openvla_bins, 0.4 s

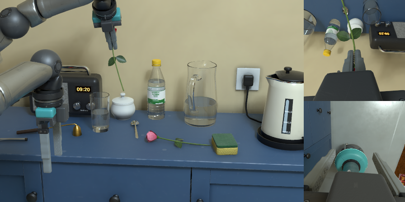R -233 136 1114, 0 94 33, -8 33 -94, 80. L -123 -175 1482, 8 60 79, -100 9 3, 2. Camera 620, 0 -95 -33

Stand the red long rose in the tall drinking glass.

128 128 128 128 128 128 255 105 118 154 146 148 148 12
